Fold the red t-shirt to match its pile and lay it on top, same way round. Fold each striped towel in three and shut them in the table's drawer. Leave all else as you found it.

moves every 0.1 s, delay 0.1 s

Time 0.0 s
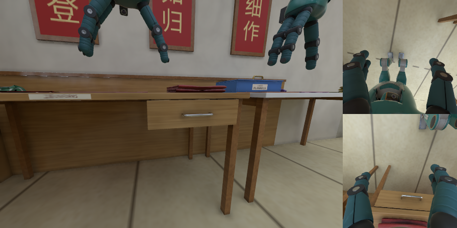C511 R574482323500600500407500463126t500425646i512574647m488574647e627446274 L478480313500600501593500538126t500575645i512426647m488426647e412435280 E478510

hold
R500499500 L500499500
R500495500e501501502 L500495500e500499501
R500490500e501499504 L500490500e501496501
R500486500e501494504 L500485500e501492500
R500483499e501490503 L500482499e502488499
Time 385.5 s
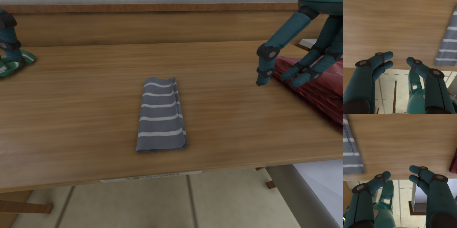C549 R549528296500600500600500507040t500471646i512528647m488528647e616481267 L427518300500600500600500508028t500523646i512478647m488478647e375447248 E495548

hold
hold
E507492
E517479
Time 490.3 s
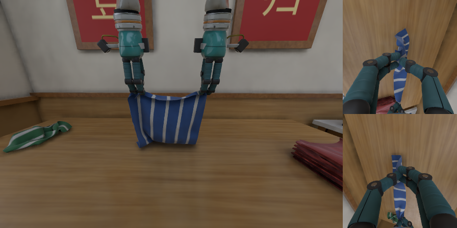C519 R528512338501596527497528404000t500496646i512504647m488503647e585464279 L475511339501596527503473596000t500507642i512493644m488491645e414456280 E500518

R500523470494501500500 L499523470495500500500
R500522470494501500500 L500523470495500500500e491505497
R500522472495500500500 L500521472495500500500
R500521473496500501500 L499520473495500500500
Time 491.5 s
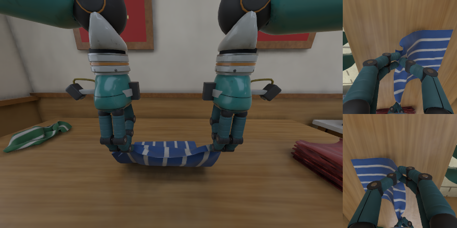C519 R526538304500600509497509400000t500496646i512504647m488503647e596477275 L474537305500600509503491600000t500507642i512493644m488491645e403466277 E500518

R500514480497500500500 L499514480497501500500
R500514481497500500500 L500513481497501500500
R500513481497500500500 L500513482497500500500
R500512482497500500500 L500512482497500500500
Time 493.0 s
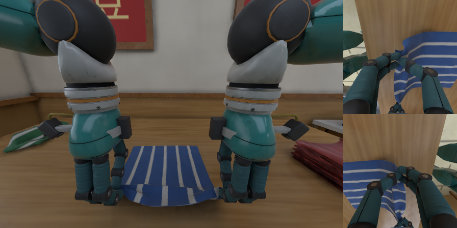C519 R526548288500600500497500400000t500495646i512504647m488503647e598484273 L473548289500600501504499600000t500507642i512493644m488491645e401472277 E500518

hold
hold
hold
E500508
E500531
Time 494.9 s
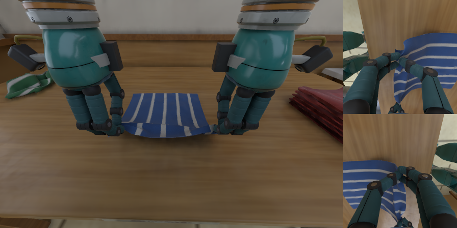C541 R525540287500600500497500400000t500495646i512504647m488503647e597476275 L472539288500600501503499600000t500507642i512493644m488491645e400462278 E500540

R494501488e495499503 L494501488499500500500
R495501488 L494501488
R496501490 L495501489
R497501493 L496501493
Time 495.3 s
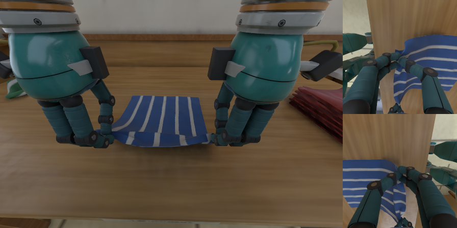C541 R522540282500600501497501400000t500496646i512504647m488503647e595476276 L469539283499600500503500600000t500507642i512493644m488491645e397462276 E500540

R498501498 L498501499
R499501504 L500501504
R500502509 L500501509
R500502512 L500502512
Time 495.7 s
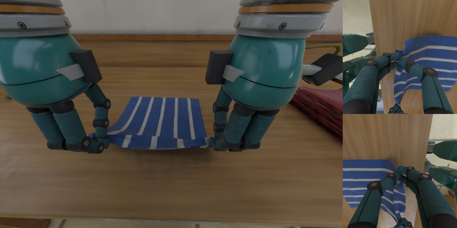C541 R521540281500600500497500400000t500496646i512504647m488503647e595477276 L468540282499600500503500600000t500507642i512493644m488491645e396463275 E500540

R500502514 L501502514
R500502515 L501502515
R500502516 L500502516
R500503517 L500503517
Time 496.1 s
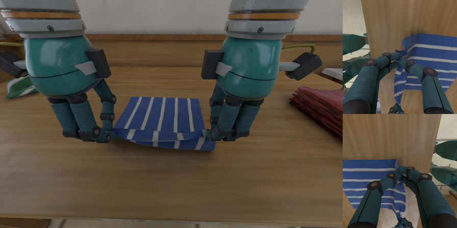C541 R521541287500600500497500400000t500496646i512504647m488503647e594477276 L468540287499600500503500600000t500507642i512493644m488491645e397463276 E500540

R500504518 L500504518
R500505518 L500506517
R500507518 L500507517
R500509517 L500509517
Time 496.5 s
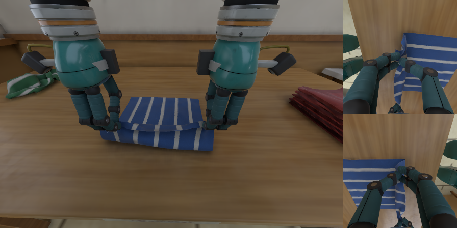C541 R521543294500600500497500400000t500495646i512504647m488503647e593477277 L468542295499600500503500600000t500507642i512493644m488490645e399465277 E500540

R500510515 L501510516
R500510514 L501511514
R500510513 L500510512
R500510511 L500511511
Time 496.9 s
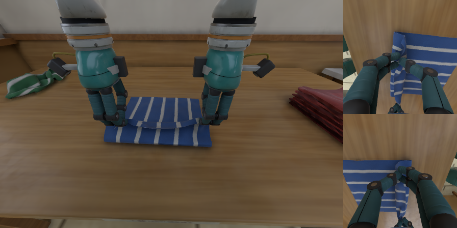C541 R522547301500600500497500400000t500495646i512504647m488503647e591479278 L468546302499600500503500600000t500507642i512493644m488490645e401468278 E500540

R499511509 L500511510
R499511508 L500511508e504503502
R500510507 L500510506501500500500
R500509505 L500509505
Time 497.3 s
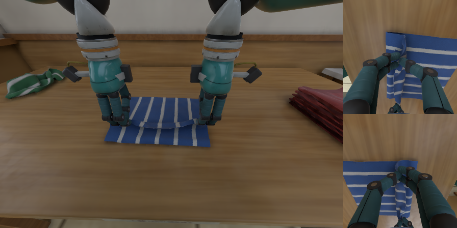C541 R522552305500600500497500400000t500495646i512504647m488503647e589482278 L468551306499600500503500600000t500507642i512493644m488490645e403470279 E500540

R500509504 L500509504
R500508503 L500508504
R500507503 L500507503
R500507502 L500507501
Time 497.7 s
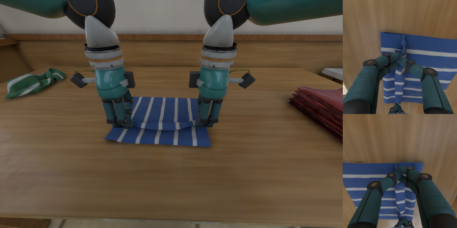C541 R522555307500600500497500400000t500495646i512504647m488503647e588483278 L468555308499600500503500600000t500507642i512493644m488490645e404472279 E500540

hold
hold
hold
hold
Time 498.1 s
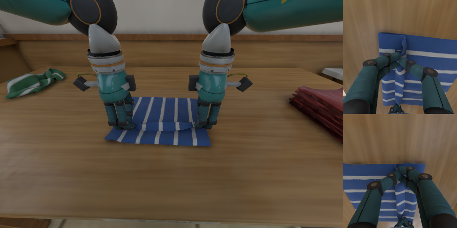C541 R522557308500600500497500400000t500495646i512504647m488503647e588484278 L468557308499600500503500600000t500507642i512493644m488490645e404473280 E500540

R500500499503500500500t500524484i500481489m500482489 L500500500503500500500t500485492i500512495m500515493
R500500498506500500500t500507493i500497496m500497495 L499500498506500500500t500498498i500501499m500504497
R500500496508500500500t500487498i500514499m500515499 L499500497507500499500t500513503i500488502m500490501
R500500496508500500500t500480500i500520500m500520500 L499500497507500499500t500518503i500483502m500486501
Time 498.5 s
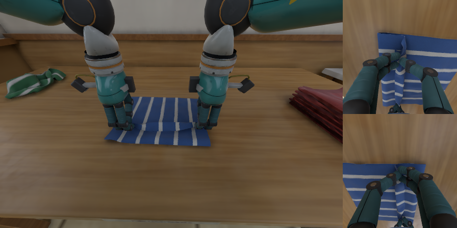C541 R522557307501600506497506400000t500495645i512504646m488504646e589484277 L468557308500600506503494600000t500507642i512492644m488491645e403473279 E500540

R500501497507500500500t500478501i500522501m500522501 L499500497508500500500t500519504i500483502m500484502
R500501497507500500500t500487501i500513501m500513501 L500500497508500500500t500510502i500490501m500491501
R500500497508500500500t500496500i500505500m500505500 L500500498508500499500i500496501
R500499497508500500500i500499500 L499500498508500499500
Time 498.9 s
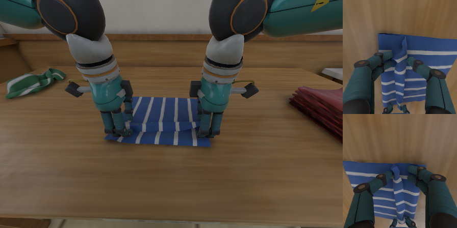C541 R522557306501598518497518402034t500474645i512525646m488525647e591485276 L468557307500598518503482598032t500525645i512476646m488476646e401473278 E500540

R500500497507501500500i500499500m500499500 L498500497507500500500
R500501496508500500500e503499499 L499500497507500500500i500501500
R500500497508500500500 L500500498508500500500
R500499498507500500500 L500499498507500500500e498500499
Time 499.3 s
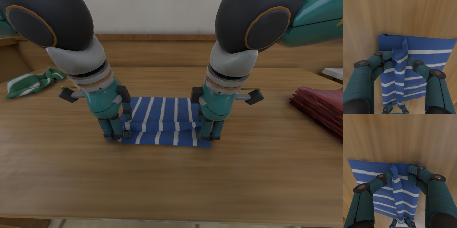C541 R522557305501596529497529404033t500475645i512524646m488524647e592485276 L468556306501596529503471596033t500526646i512476647m488476646e399473276 E500540

R500500498504500500500 L499500498505500500500
hold
R500500500 L500500500
hold
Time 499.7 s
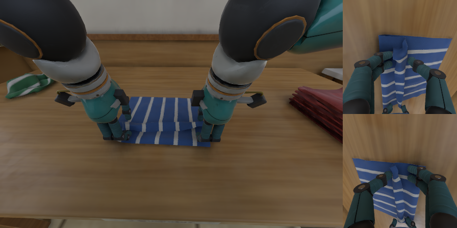C541 R522557305501594534497534406032t500475645i512524646m488524647e593485275 L467556306501594534503466594033t500526646i512476647m488476646e398474276 E500540

hold
hold
hold
R500501499 L500501499
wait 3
R500500504 L500500504
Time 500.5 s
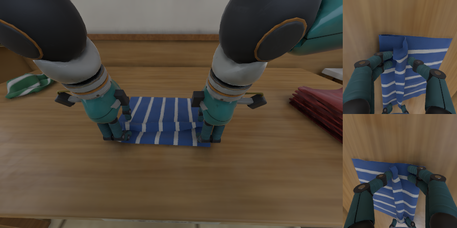C541 R522557304501594534497534406032t500475645i512524646m488524647e593486275 L468556306501594534503466594033t500526646i512476647m488476646e398474276 E500540

R500500507 L500501508
R499500509 L500501509
R499500509501500501500 L499500510
R500500509 L499500510
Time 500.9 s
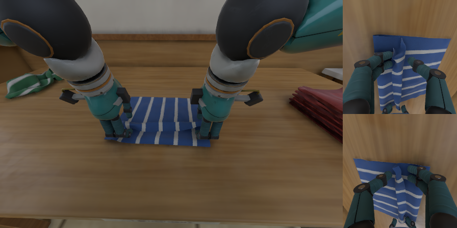C541 R522557307501594534497534406032t500475645i512524646m488524647e592485276 L468557309501594534503466594033t500526646i512476647m488476646e399474276 E500540

R501500509 L499500511
R500500510 L500500511
R500500510 L499499511
R500500510 L499500511
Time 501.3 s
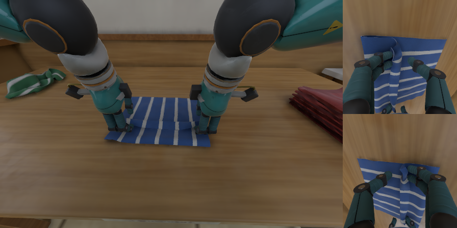C541 R522557311500594535497535406032t500475645i512524646m488524647e592485276 L467557313501594534503466594033t500526646i512476647m488476646e399474277 E500540

R500500510 L498500511
R500500510 L499500511
R500500510 L498500511e502496502
R500500510 L498500511
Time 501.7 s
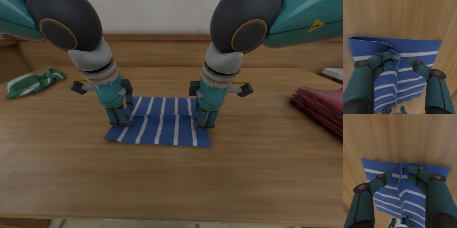C541 R522557316500594535497535406032t500475645i512524646m488524647e591485276 L467557318501594534503466594033t500526646i512476647m488476646e400474277 E500540

R501500510 L497500511
R501499510 L497500509
R501500509 L496500509
R501500508 L496500509
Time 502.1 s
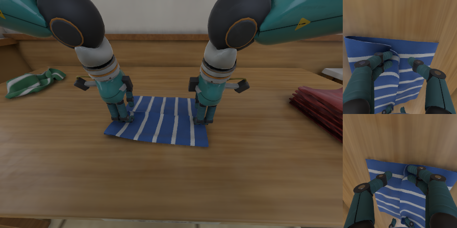C541 R523557320501594535497535406032t500475645i512524646m488524647e590484277 L465557322501594534503466594033t500526646i512476647m488476646e400473278 E500540

R501500507 L496500508
R501500505
hold
L500500500
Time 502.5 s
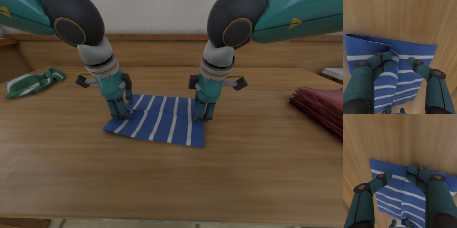C541 R523557322500594535497535406032t500475645i512524646m488524647e590484277 L464556325501594534503466594033t500526646i512476647m488476646e400472278 E500540

hold
R500499500
R500495501498500500500 L500496499499497500500
R500489502497500499500 L501491498498494499500
R500485503497500499500 L502486497497492499500
R500484503496500500500 L501484496496490499500
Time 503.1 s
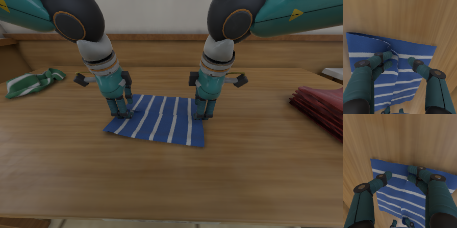C541 R523555323501595533497533406032t500475645i512524646m488524647e590483278 L464555325500594533499467594033t500526646i512476647m488476646e400472278 E500540

R501484503496500500500e498487503 L501485496496491499500
R500487502497500500500 L501488497497493500500
R500493501 L501494498
hold
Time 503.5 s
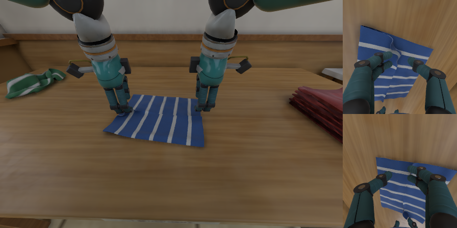C541 R523548324501596528497528404032t500475645i512524646m488524647e589478279 L465549323498596528486472595033t500526646i512476647m488476646e401469278 E500540

L500500500
hold
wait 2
L500500501500499500500
R500501501
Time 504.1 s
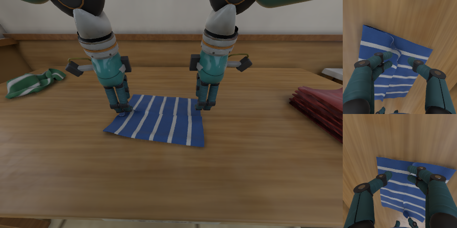C541 R523548324501596527497527404032t500475645i512524646m488524647e589478279 L465548323497596528486472595033t500526646i512476647m488476646e401469278 E500540

hold
hold
hold
R500499505498501500500 L500500498499498499500t500495500i500506500m500505500
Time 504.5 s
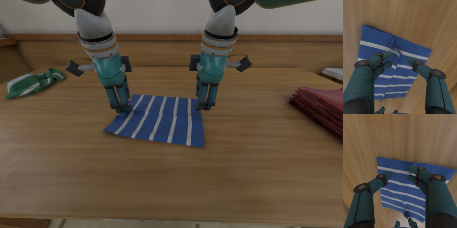C541 R523548324501596527497527404032t500475645i512524646m488524647e589478279 L465548323497596528485472595033t500526646i512476647m488476646e402469278 E500540

R500498511496502500500 L500500496498494499500
R500497516495503500500 L500500495497491499500t500495500
R500498518493503500500 L501501495496490499500t500495500i500506500m500505500
R500498520492504500500 L501501494495488499500t500495500i500506500m500505500
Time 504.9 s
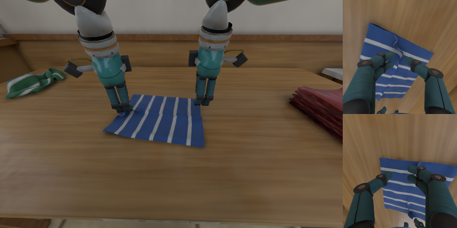C541 R523548329501598521493521402032t500475645i512524646m488524647e586478280 L465548321496597524475476594023t500521646i512481647m488481646e402469279 E500540

R500497521492504501500 L500501493495487499500t500495500i500506500
R500498520491505501500 L500501494495486499500t500495500i500506500m500505500
R500499518491505500500 L500501495494485498500t500495500i500506500m500505500e504500502
R499499516492504500500 L500502496495487498500t500495500i500506500m500505500
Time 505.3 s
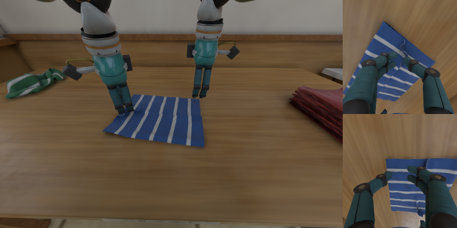C541 R524547337501600507486508401032t500475645i512524646m488524647e578478283 L465549318494599516456483588011t500515646i512488647m488486647e403470279 E500540

R500499512494503500500 L500503497496490499500t500495500i500506500m500505500
R500501509 L500505497t500495500i500505500m500505500
R500501507 L500506498t500495500m500505500
R500501505500500500500 L499507498500500500500t500496500m500505500
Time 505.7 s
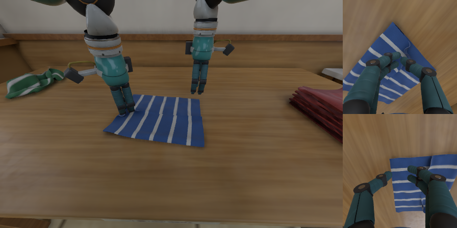C541 R524547342501600500483500401032t500475645i512524646m488524647e569478284 L465550317494599510446488583000t500509646i512494647m488491647e404471280 E500540

R500501503 L499506499t500496498i500504498m500503499
Lt500488494i500510495m500509496
Lt500481489i500516492m500514493
Lt500479487i500517490m500516491
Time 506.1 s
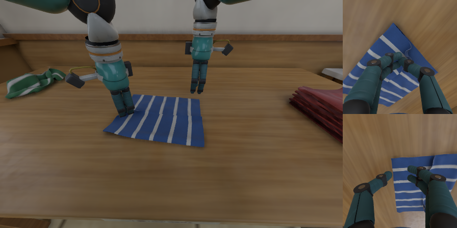C541 R524547343501600500483500401032t500475645i512524646m488524647e568478285 L465552317494599510446488583000t500504644i512497646m488496646e404472279 E500540

L500500500t500486492i500512494m500510495
L500501500t500494497i500506497m500504498
L500504500t500501500i500501500m500499501
L500507500t500502501i500499501m500498501
L500510500
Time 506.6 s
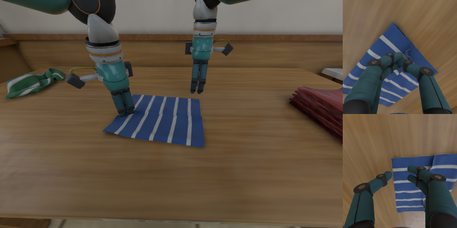C541 R524547343501600500483500401032t500475645i512524646m488524647e568478285 L465553317494599510446488583000t500503644i512498646m488497645e404472279 E500540

L500512500
L500511500i500500499
L500509500
hold
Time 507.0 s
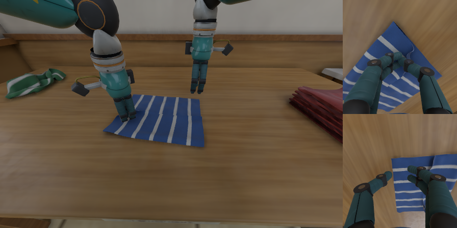C541 R524547343501600500483500401032t500475645i512524646m488524647e568478285 L465558317494599510446488583000t500505644i512497647m488495646e405475280 E500540

Lt500496497i500506498m500503498
L500500500501499500500t500486492i500514494m500511495
Lt500478486i500521489m500518490
L500500499500500500500t500478486
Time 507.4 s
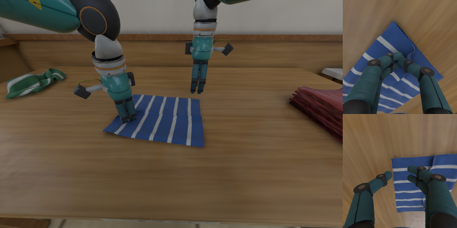C541 R524547343501600500483500401032t500475645i512524646m488524647e568478285 L465559317493599511446488583000t500503643i512498646m488497645e405476279 E500540

Lt500479487i500519489
L500500500i500518490
Lt500481487i500516490
Lt500487492i500511494m500510495
Lt500493495i500506496m500505497
L500501500t500499499i500501499m500500499
L500502500t500504501i500497501m500496501
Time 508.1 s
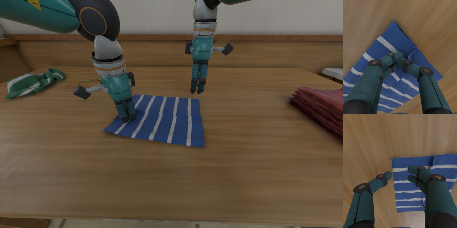C541 R524547343501600500483500401032t500475645i512524646m488524647e568478285 L465559317493599511446488583000t500501642i512499645m488498645e405476279 E500540

hold
L500501500t500503501
L500501500t500493496i500508497m500506498
Lt500483490i500516492m500514493
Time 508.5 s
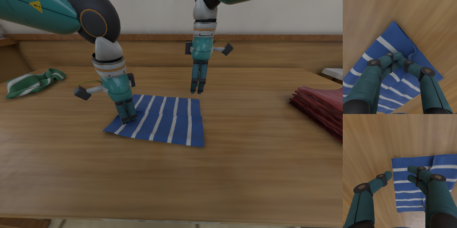C541 R524547343501600500483500401032t500475645i512524646m488524647e568478285 L465559317493599511446488583000t500504643i512497646m488495645e405476279 E500540

Lt500479487i500519490m500518491
Li500518490
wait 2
Lt500482489m500514492
L499501502t500493496i500505496m500504497
L498501503t500517503i500482502m500484502
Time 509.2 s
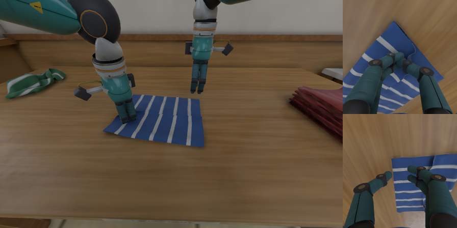C541 R524547343501600500483500401032t500475645i512524646m488524647e568478285 L465559317493599511446488583000t500501642i512500645m488498644e405476279 E500540

L498501503t500534504i500466502m500468503
L498501502i500466502
L498502502t500524501i500468500m500472501
R500501500 L498504501t500510500i500475499m500478500
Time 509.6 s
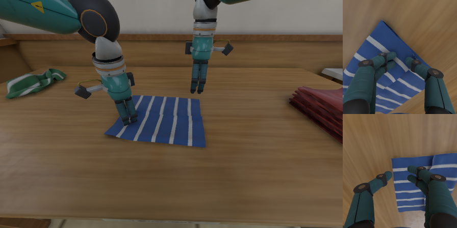C541 R524547343501600500483500401032t500475645i512524646m488524647e568478285 L464559318494599511446487583030t500526646i512479646m488479646e405476279 E500540

L498503501i500479499m500481500
L498502501i500484500m500485500
L498502501m500488501
L498502501i500494501m500492501
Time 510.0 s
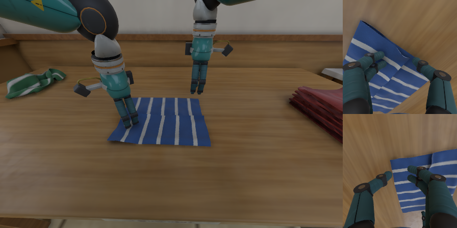C541 R524548343501600500483500401032t500475645i512524646m488524647e568478285 L463559319494599510445488583060t500536646i512458645m488461645e405476279 E500540

L498501501i500498501m500496501
L498501502i500501502m500498501
L498501502i500503502m500500501
L497501502i500506502m500503502
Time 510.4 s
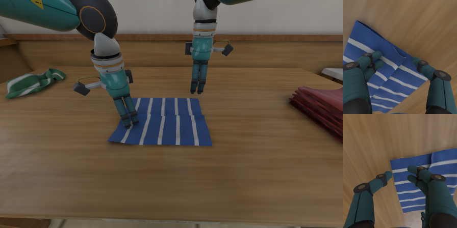C541 R524547343501600500483500401032t500475645i512524646m488524647e568478285 L463558320494599510446488583064t500536646i512453645m488456646e405476279 E500540

L497501503i500508501m500505501
L497501504i500509501m500506501
L497501503i500509500m500506500
L498500503i500508500m500506500
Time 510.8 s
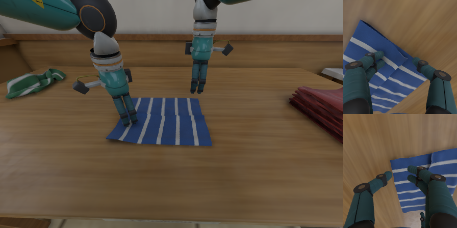C541 R524547343501600500483500401032t500475645i512524646m488524647e568478285 L462558321494599510445488583060t500536646i512459647m488459647e405476279 E500540

L497500503i500506500m500505500
L498500503i500504500m500504500
Li500500499
Li500498499m500500499
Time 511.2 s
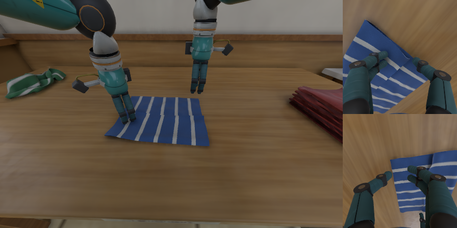C541 R524547343501600500483500401032t500475645i512524646m488524647e568478285 L461558322494599510446488583054t500536646i512467647m488465647e404475279 E500540

hold
Li500498500
hold
L500499500t500496500i500504500m500504500
L500492501t500488500i500512500m500512500
L499488502t500488500
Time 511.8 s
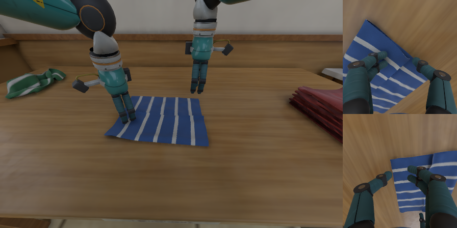C541 R524547343501600500483500401032t500475645i512524646m488524647e568478285 L461558322493599510446488583051t500535646i512466646m488466646e404475279 E500540

L500487503t500497499i500502500m500502500
L500489503499501500500t500488496i500509498m500509498
L500491504499505500500t500497500i500501500m500501500
L500493506498509500500t500487497i500510498m500510498
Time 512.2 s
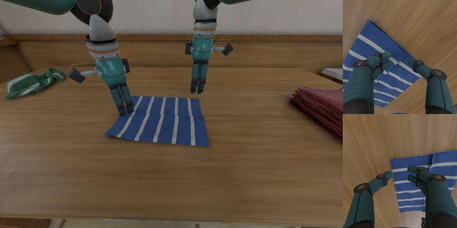C541 R524547343501600500483500401032t500475645i512524646m488524647e568478285 L461552323494599510447488584030t500523644i512476646m488476646e404473279 E500540

L501495509498512500500t500502502i500501501m500501501
L502495511498513499500t500495499i500505499m500505499
L502496514498514499500t500506502i500498501m500498501
L502496516497514499500t500504501
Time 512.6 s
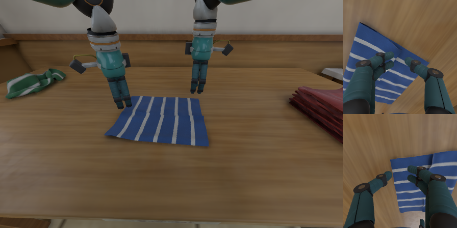C541 R524547343501600500483500401032t500475645i512524646m488524647e568478285 L461550327496600508462491592021t500518644i512480646m488480646e405472280 E500540

L502497518497514499500
L503497521498514499500
L503498522498513499500
L503498524498513500500
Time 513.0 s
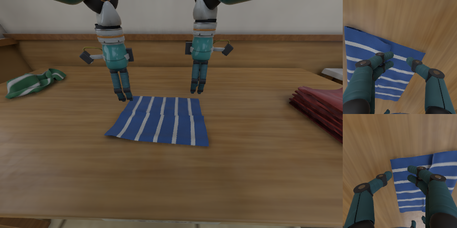C541 R524547343501600500483500401032t500475645i512524646m488524647e568478285 L463548336498600504482495598027t500523645i512479646m488479646e410472282 E500540

L503498525498513500500
L504499526498512499500
L504500526499511499500
L503500523499510500500
